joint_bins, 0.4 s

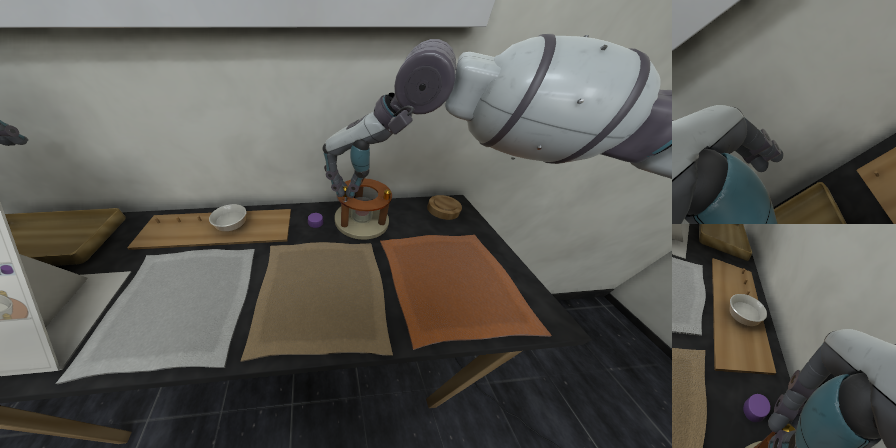R joints 129 50 -83 115 89 -61 11, 693 -67 132, 0 0 -100, 56 83 0, 3, tips 21 46 153, 30 67 155, 5 72 155. L joints 79 69 0 105 71 -101 15, 659 557 259, 0 0 -100, -100 0 0, 119, tips 21 13 152, 30 -130 154, 6 -130 154. Torso joints 279. Base. Head -5 42. Camera 261 -7 415, 74 -6 -67, -9 -100 0

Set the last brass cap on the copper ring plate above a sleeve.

127 128 128 128 127 129 128 0 128 128 128 128 128 128 128 128 128 128 128 128 128 128 128 128 255 128 128 128 128 128 128 128 128 128 128 128 128 128 128 128
